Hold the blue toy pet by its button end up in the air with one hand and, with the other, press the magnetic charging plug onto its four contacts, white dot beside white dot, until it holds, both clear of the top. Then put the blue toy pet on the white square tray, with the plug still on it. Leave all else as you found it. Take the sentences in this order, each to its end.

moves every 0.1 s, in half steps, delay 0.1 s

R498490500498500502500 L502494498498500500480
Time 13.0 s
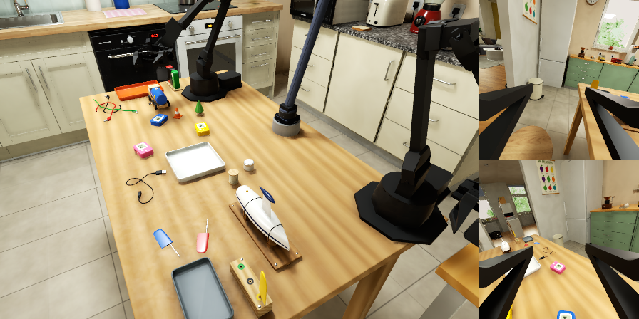C536 R416581499486508401401508515066 L588588319420508440440490579066

R496488499500500502500 L500490498493494495500
R494488499504498501500 L498486498486486487500
R494488499511496496500 L492474500474476475500
R494488499517494495500 L483464505462466464500
R496496499526492493500 L458450516449466459500
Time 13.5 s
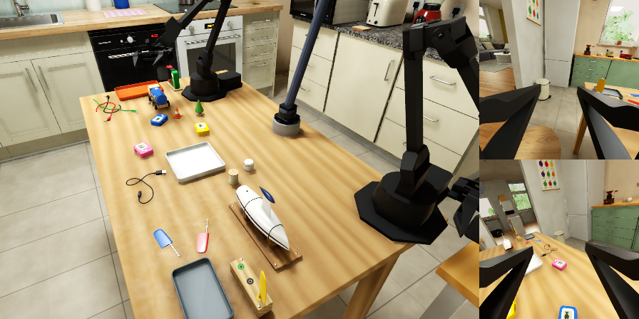C536 R416582499488513402402511513066 L588586319426510434433501575046

R500506500533492490500 L422436534437474459500
R502518500539492487500 L391432554436494471500
R502530498544492486500 L370436570447518488500
R505538497546492485500 L361444576467538502500
R505544497547494487500 L357452576486552509500
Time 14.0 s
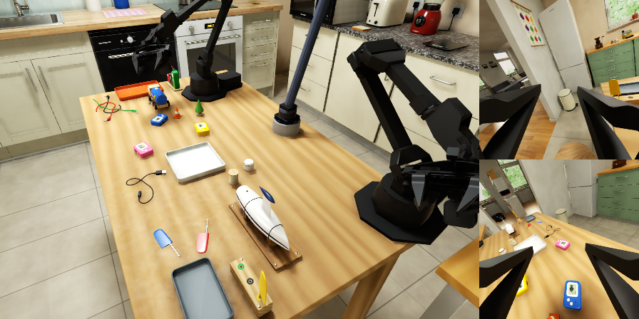C536 R418588500497539408403521513066 L570575328432497427433542561046

R505548497549496487500 L351456574504560511500
R505552497549496491500 L343458573515564509500
R504556499550496494500 L334462575522562502500
R504558501549498498500 L331474581525556497500
R502560502549498501500 L331482583525548489500
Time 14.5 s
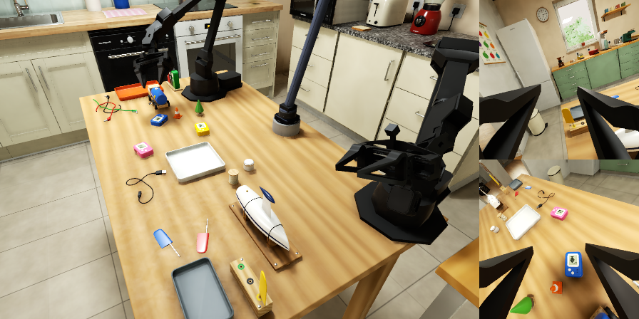C536 R420601500505569427406528520066 L539570344408498461463536586046

R502558502548498505500 L333486581524542484500
R500556500545498509500 L333492579522534480500
R498552498542500512500 L333500579521526478500
R497546495537500518500 L329506580519520475500
R495540493533498521500 L329508582519516475500
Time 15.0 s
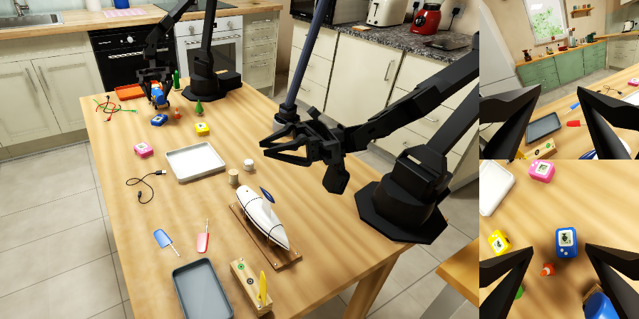C536 R422615502504589455406519530066 L506572360402516488492523597046

R495536495526496522500 L329510582517510475500
R496534497522496521500 L330514587515506474500
R496524497515498517500 L352514579513502476500
R497514495 L388512561511500484500
R497506493503498507500 L419504541508498489500
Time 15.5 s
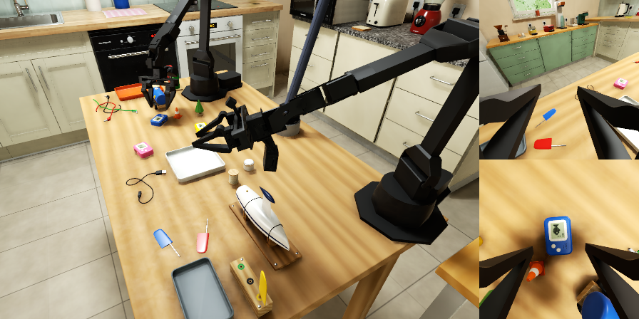C536 R422623503493596472405503531066 L474578376407537497502513599046

R497502493 L436500526505496495500
R497502493502500502500 L442498525503496496500
R496500491 L444498528503496496500
L432506533501496494500
L406524545504492489500
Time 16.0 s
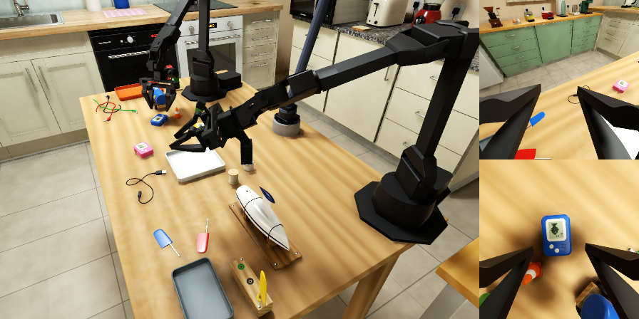C536 R422625503492596475405501531066 L462583382411545496499508600046

L381546556508488481500
L373568567513484474500
L378586570516484469500
L396602563517486467500
L417608551516488471500
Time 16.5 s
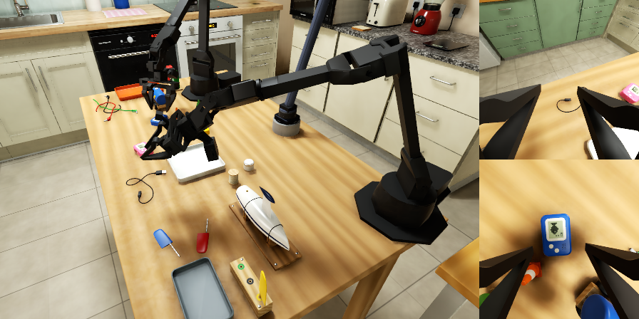C536 R422625503492596475405500531066 L441599392422561491491503600046

L438602535511492478500
L457584522505496487500
L471562513501500494500
L480536508500502498500
L484508507
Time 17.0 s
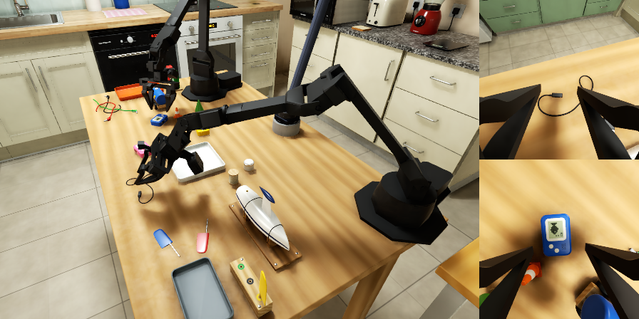C536 R422625503492596475405500531066 L432623397434574491486500599046

hold
hold
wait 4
R498496491497498504500 L491478502501500504493
R501502496 L496488501499498504500
R505514495497498505500 L496498499
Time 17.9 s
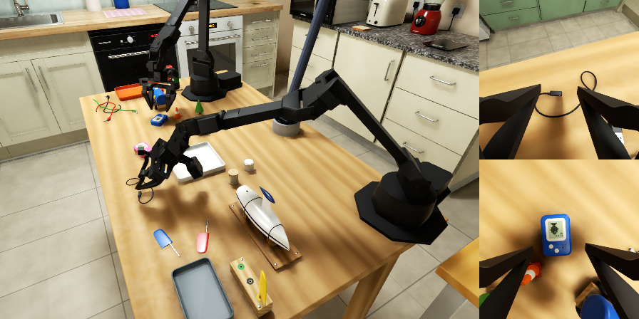C536 R422625503492596475405500531066 L431626397435575491486500599046

R507526497497498505500 L496504497499496504493
R507532495 L496512499
R505532495 L496512499501496504494
R503528496 L496506501501498504500
R503522496 L495500503
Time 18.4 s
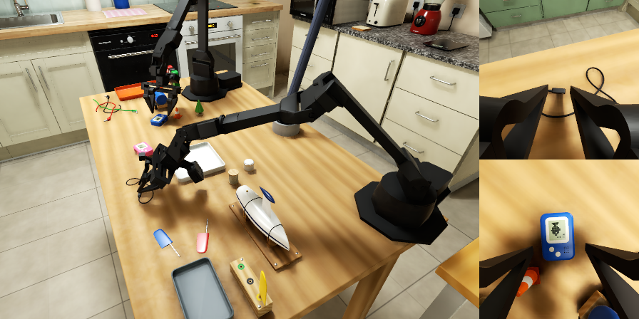C536 R422630502490596473405498530066 L432631396435575489483500599026

R503514496498500500500 L495492505
hold
hold
R500500498498498502460
R500500498498498502460
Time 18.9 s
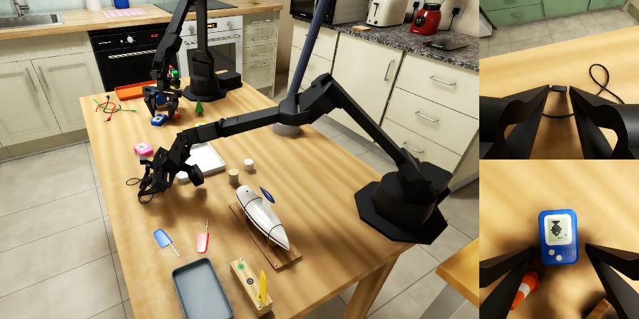C536 R423633502490596473405498530066 L432633396435575489483500599026

R500498498498498500460
R500498498500500500460
R500498498500500500460
R500498498500500500490
R500498498500500500490
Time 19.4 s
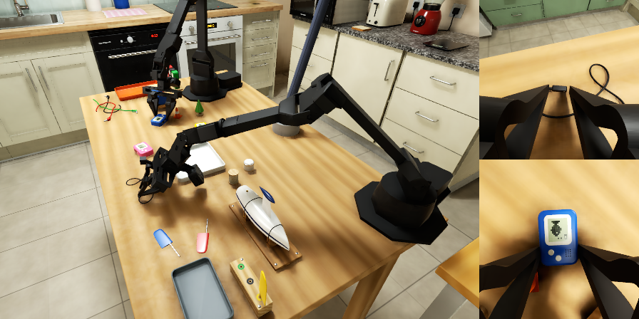C536 R423633502490596473404498529044 L432633396435575489483500599026

R500498498500500500490
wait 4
R495478493498500502500 L493480505
R492458488495500503500 L489478504501500506500
R493436486 L487480504
R489420484 L487482506
R491418486 L489484506
R494426489493500505500 L491484504501502506500
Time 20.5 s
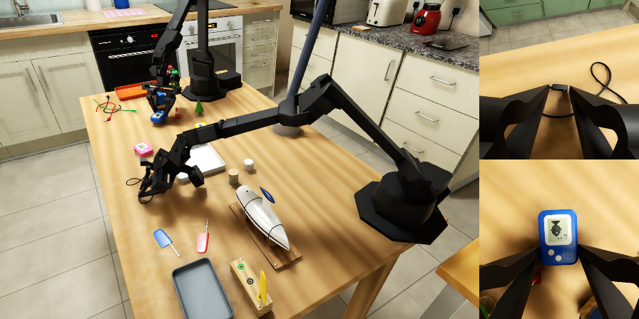C536 R423628502490596473404498529044 L432634396436576489483500598026

R494442489 L493484505
hold
hold
hold
L495482503
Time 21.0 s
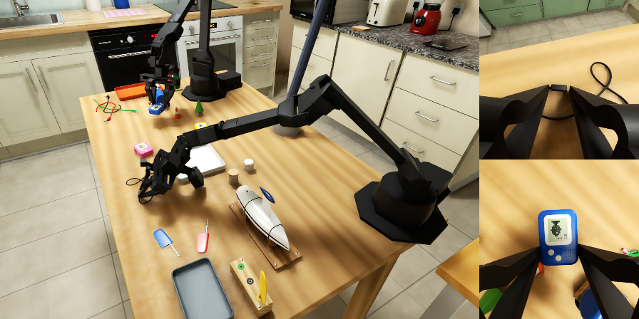C536 R423621503490596473404498529044 L431635396435575489483500599026

hold
hold
hold
hold
L495482503499500504493
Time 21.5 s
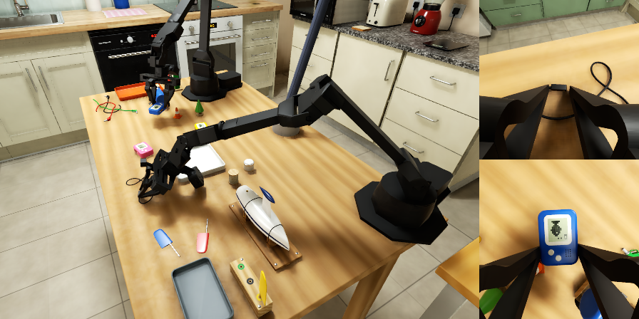C536 R423621503490596473404498529044 L431635396435575489483500599026

hold
L495482503499500504493
L495482505502500502493
hold
L495482505502500502493
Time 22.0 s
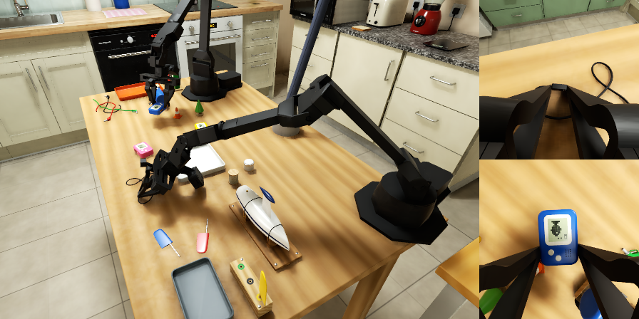C536 R423621503490596473404498529044 L431635396435575489483500599019

hold
L495482505499502504500
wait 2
R499486484490500498500 L498450510495500505500
R505492473485500493500 L507422516491500506500
R516488438476492489500 L524402531485500505500
R528486401470486486500 L541384549481504502500
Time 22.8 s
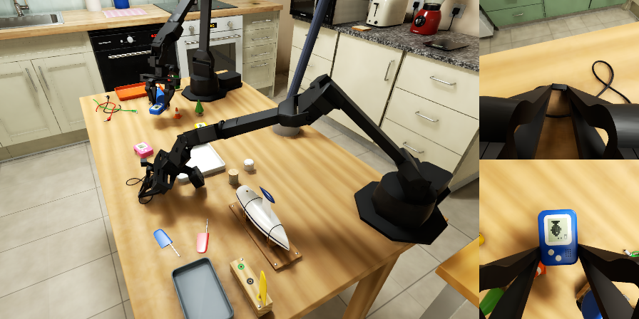C536 R424621501491595471404500528044 L432635396436576487482502598019

R537480367466478487500 L562380567475508501500
R548478342463474489500 L581386583474510499500
R553476335465474491500 L596392594472514498500
R557474334467476491500 L605398600470516498500
R562474333467476493500 L608404601469518502500
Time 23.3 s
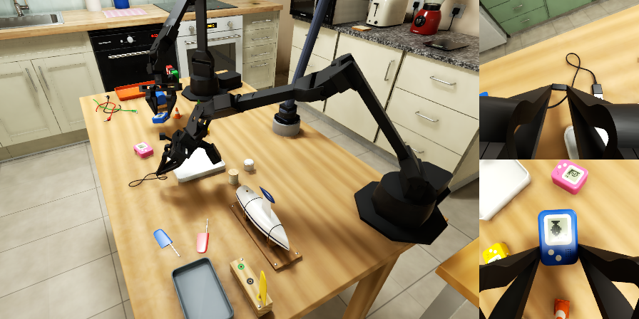C536 R431620480506589454402513512044 L446622407440576476487519597019

R563474335466478495500 L607408597468516506500
R566470342466480495500 L595416586470516508500
R568466352464484495500 L575424574471512511500
R562462372466488495500 L546444558475508513500
R556462391468490496500 L519460540479504512500
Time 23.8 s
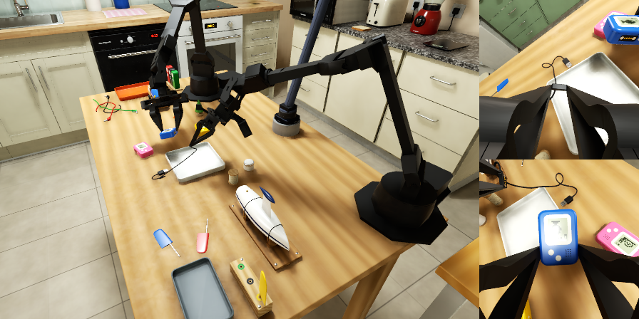C536 R444619450518578440402517493044 L467613426438571467498541591019

R547462416474492497500 L502470523486502511500
R541462439482494498500 L494478511
R529466459488496500500
hold
R505474483492500500500
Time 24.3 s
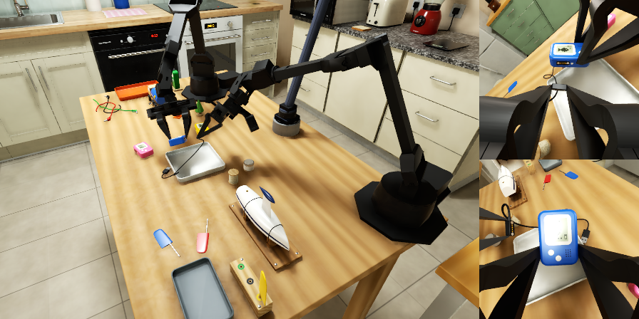C536 R454616436523569432403518485044 L470611431435565460498551586019

hold
hold
R500478488
R500476490
R500474492
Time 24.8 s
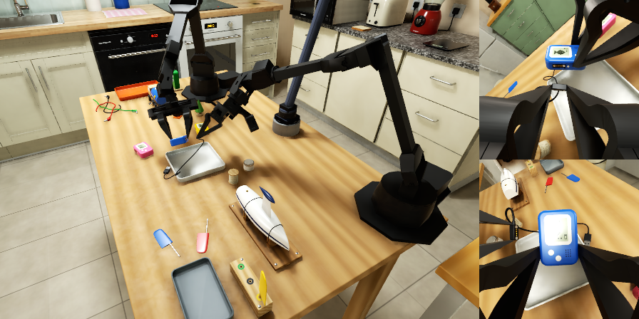C536 R454615435523568431403518485044 L470611431435565460498551586019

hold
hold
R500472492 L487478504503498505500
L482478500503496505500
L474478499503492505500
L466478495504490503500
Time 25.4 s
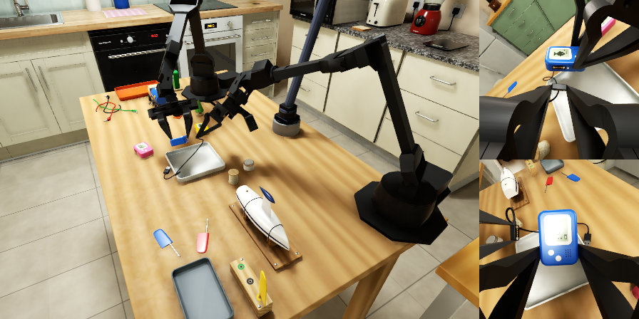C536 R454615435523569431403518485044 L469611431436565460497550586019

L463478493504490503500
L465478493504490503500
L471478494503492505500
L476480497501494504500
L482478498501496504500
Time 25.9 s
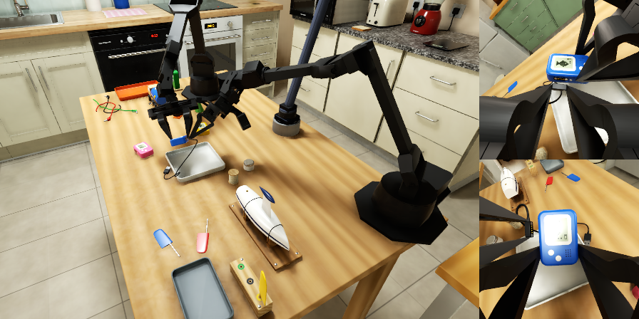C536 R454615435523569431403518485044 L464611430439566457492550587019

L486478499
hold
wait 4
L490478498
L490480500502498502500
L488480498
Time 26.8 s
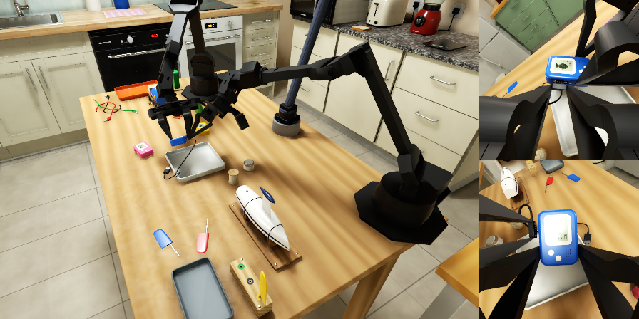C536 R454615435523569431403518485044 L463611430439566456491550586019

L488480498502496500500
L486480497
hold
L486478497
hold
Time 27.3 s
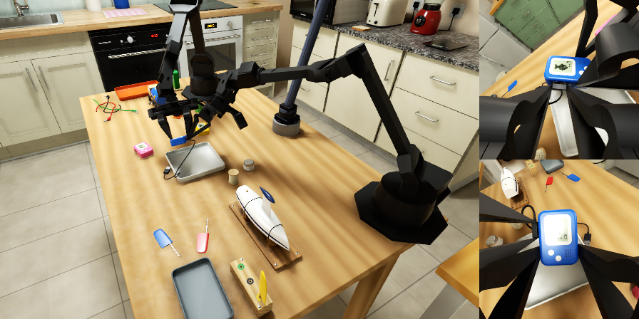C536 R454615435523569431403518485044 L462612430442567455491550586019

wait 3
R512472492494498499500 L484478487501498504500
R528470493494494499500 L480478478501496506500
R548472495494490499500 L476474469
R572472498495484497500 L473470462500496510500
R595474503497478495500 L467466453
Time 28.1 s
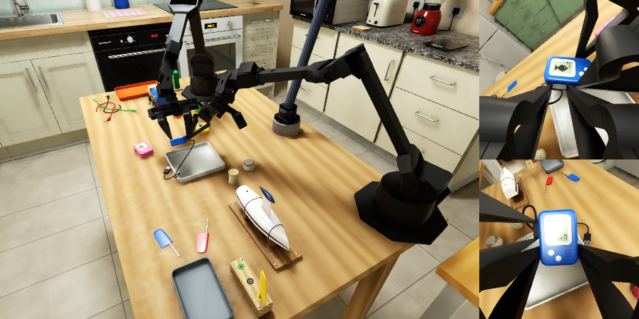C536 R454615435523569431403518485044 L462612430442567455491550586019

R617474507497472495500 L462464446498494512500
R623474508 L462464446
hold
hold
R590472499495478497500 L471462460500494510500
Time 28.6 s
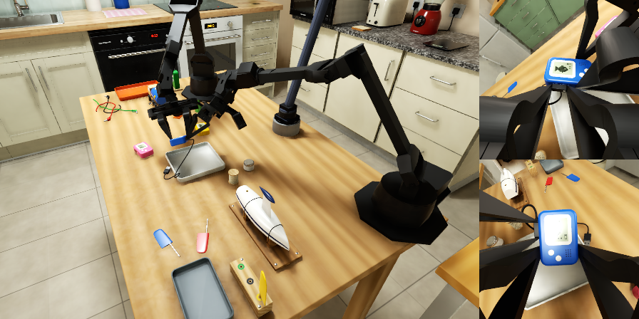C536 R454615435524569431403518485044 L461611430441567455491550586019

R558472493494486499500 L480460476502496509500
R536472491494492501500 L487462485502498509500
R516474491493496503500 L491464494505498507500
R500474490493500503500 L494464501505500507500
R490474490493502503500 L497466505
R487474491 L496464507505500505500
hold
R488474489 L496464507
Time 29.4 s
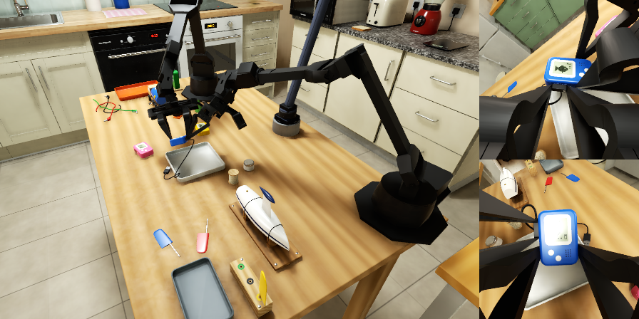C536 R454615435523569431403517485044 L462612430442567455491550586019

hold
hold
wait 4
R498474489 L495458505504504511500
R500472490 L493452503503506515500
R502472490 L493452503502508521500
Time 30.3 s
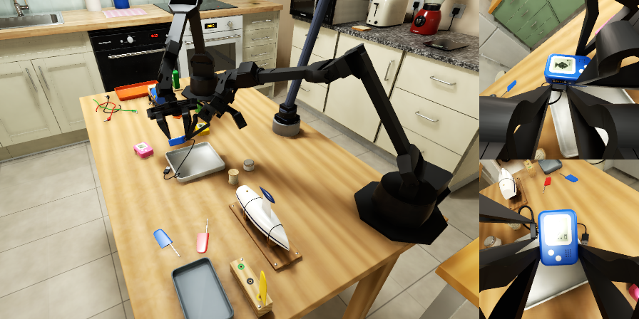C536 R453615435523569431403517485044 L462612430442568455491549587019

L493448503503508525500
L495450505502508523500
L496454507502508519500
hold
L497452505504504513500
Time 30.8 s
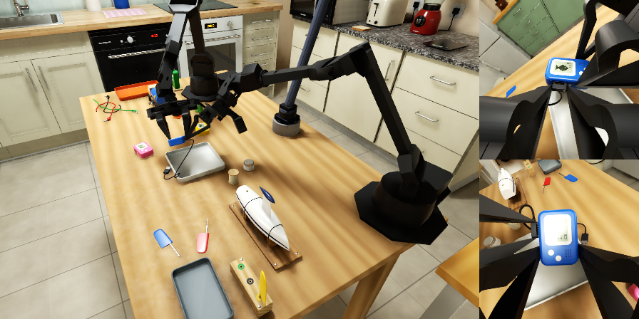C536 R453615435522569431403517486044 L461611430435562457491549587019

hold
L497452505
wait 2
L493464503503502507500
L488474500
L486476497501502506500
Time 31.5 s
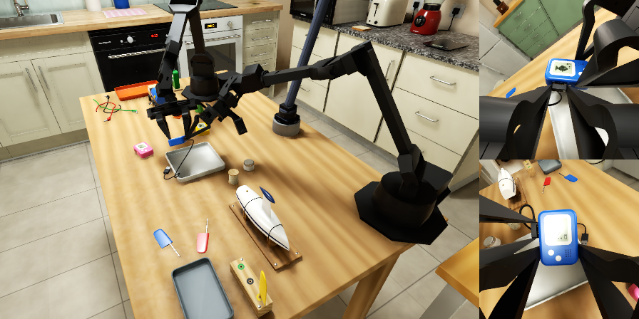C536 R453615435522569431403517486044 L461611430433561458491549587019

L485476495
L486478497
hold
L486478499501500504500
hold
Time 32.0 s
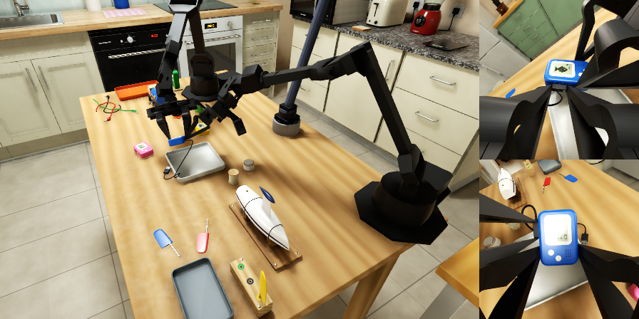C536 R453615435522569431402517486044 L460612430433561458491549587019

L488476498
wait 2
R512472490494496501500 L488478489501498504500
R520470492 L485480481501496504500
R526470493494494499500 L484480476
R536468493492490498500 L481478472501496506500
R560468494495486497500 L478476467498494508500
R587468495495480497500 L474474458
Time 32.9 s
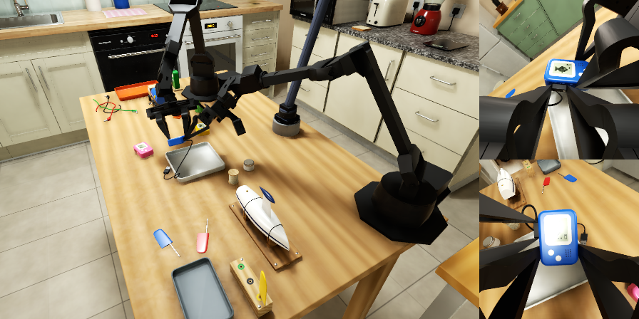C536 R453615435522569431402517486044 L460612430433561458491550586019

R611468497495474495500 L469472449498494510500
R630470501495468495500 L465470440
R634470502 L463470440498492510500
L465470440
R636472502
hold
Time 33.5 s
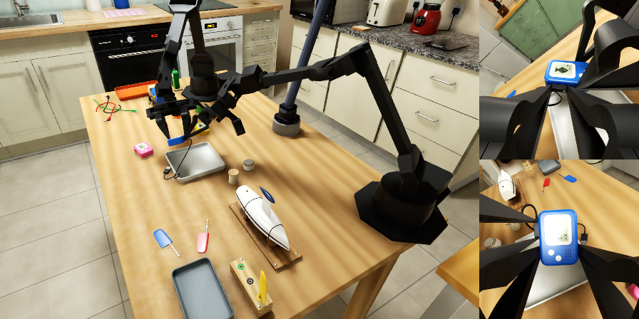C536 R453615435523568431403519487044 L460611429432560458491550586019

hold
R613472498494472499500 L469466451502494509500
R589472495494478499500 L475464462
R567474493494484501500 L479464471505496507500
R547474491493488503500 L485464481
R533476490493492503500 L488464487505498507500
R520474490493494503500 L491464492
R512474490493496503500 L495464497505500505500
R506474489493498503500 L496464499
R504474489
hold
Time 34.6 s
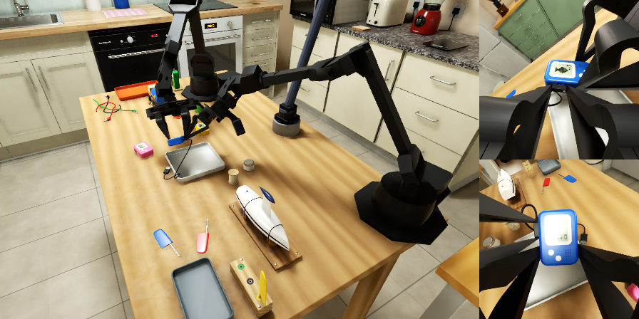C536 R453615435522569431402517486044 L460612429432561458491550586019

hold
R498474489494502501500 L496462501
R494474491 L497464504
R490474490 L497464505
R486474489493504503500 L496464507
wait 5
R492472490492502500500 L493462505505500507510
R498470489 L491462502503500507509
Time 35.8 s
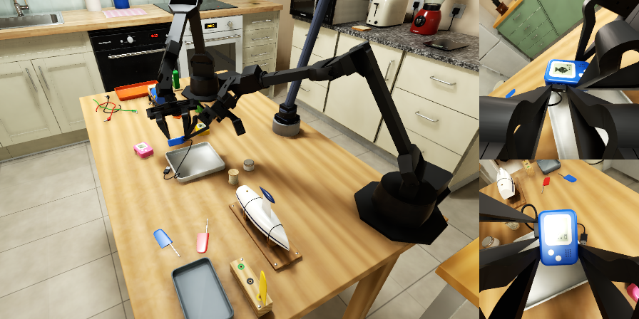C536 R453615435521569431402516486044 L460612429433561458491549586019

R500470490494500501500
L493460503
L501454504505502507500
L513446507505504507500
L527434507
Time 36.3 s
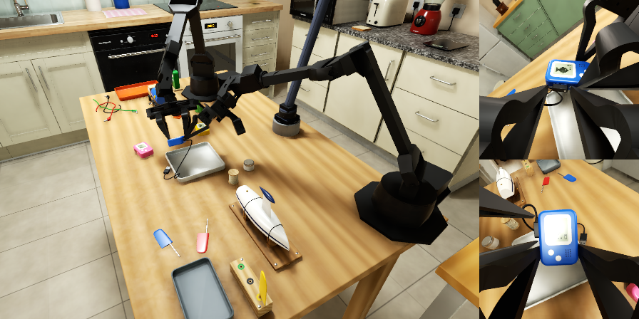C536 R453615435521569431402516486044 L460611429433561458491549586028

R500470488 L540426504503506507500
R498474487493494503500 L553422490
R497478485495486505500 L563424470501502504500
R497480485498476512500 L569424442501498504500
R494484487501468515500 L573424421500494502500
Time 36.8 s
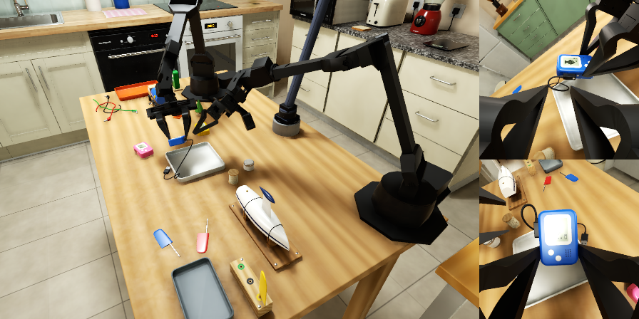C536 R453615435523569432403516483044 L468606428433562460494550586028

R497484485502460519500 L574430405500492502500
R501484484502454521500 L570436396500488502500
R507484483504450521500 L563446400500488502500
R512484482506448524500 L554454413502490502500
R514488480506448524500 L543460429501492504500
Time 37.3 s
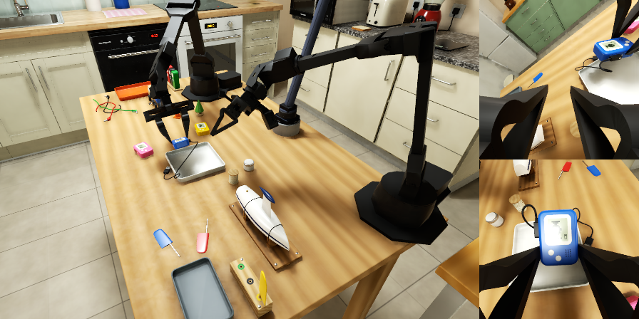C536 R454617434532576443410507458044 L482598411437563455491552585028

R514490478505448525500 L531466445501494504500
R519492477505448525500 L519470465
R519494477507448526500 L508472481
R516494479507450526500
R512496480509450528500
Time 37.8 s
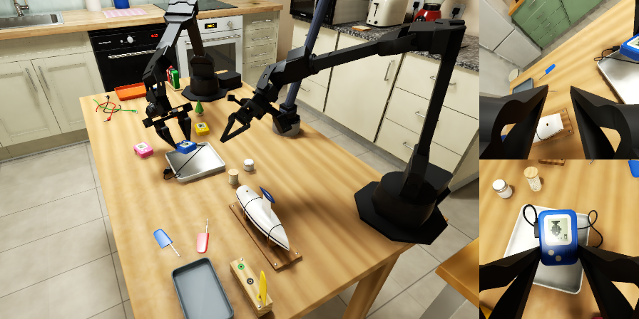C536 R457619432536585462430498429044 L489596401439563452487552585028

R510496482509452528500
R509496484509456526500
R507494485508462524500
R505494487506468522500
R503494486505476517500
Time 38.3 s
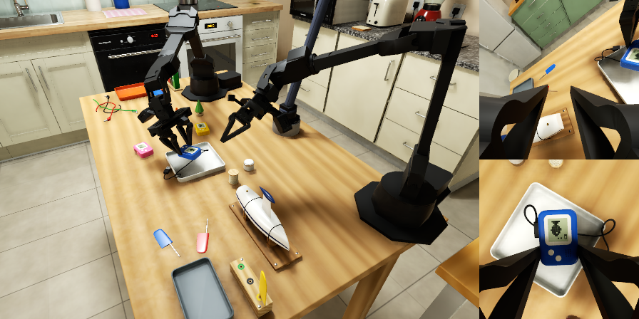C536 R458623431530594482456497410044 L489596401439563452488552585028

R503496486502484511500
R505492487499490506500
hold
hold
hold
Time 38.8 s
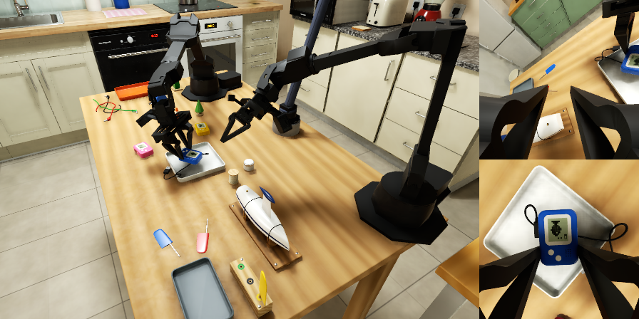C536 R459626431524597490466499406044 L489596401439563452488552585028

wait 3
R498468489492500500500
R495462493490500500500
R491466496
R488474500488500500500
R483476503
R482476507
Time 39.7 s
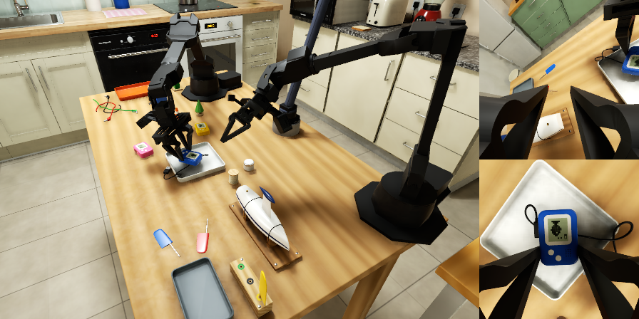C536 R458628431524597490467498406044 L489596401439563452488552585028

R482472507
R487472504
R489482502492500498500
R494494501494500499500
R495492497496502499500
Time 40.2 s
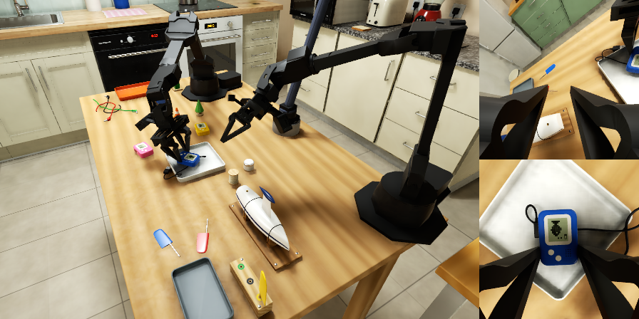C536 R456631434525596489467498406044 L489596401439563452488552585028

hold
R496488497
hold
R496488497496500499514
hold
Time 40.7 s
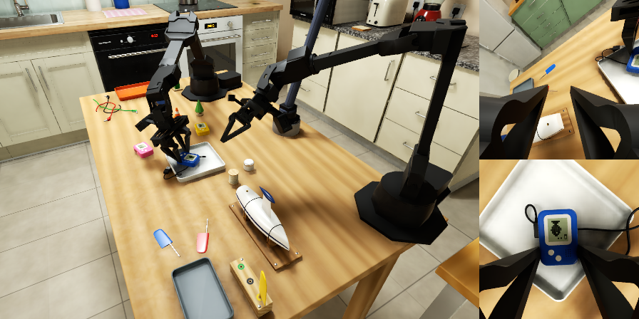C536 R456632434525596489466498406044 L489596401439563452488552585028

hold
hold
R495480495496502501500
R494454491492502500500
R491426486489502502500
R489402486487502502500
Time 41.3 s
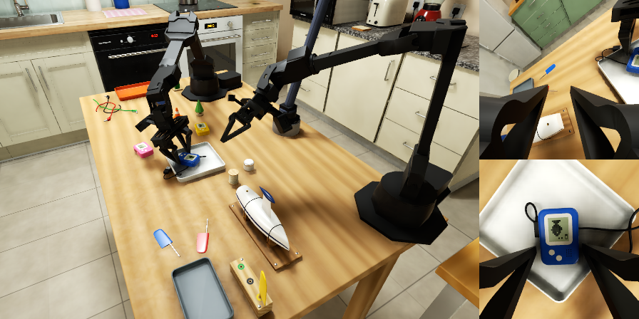C536 R456632434525596489467498406058 L489596401439563452488552585028

R486382487
R487376506487502502500
R486376528
R486376552491500502500
R486380571
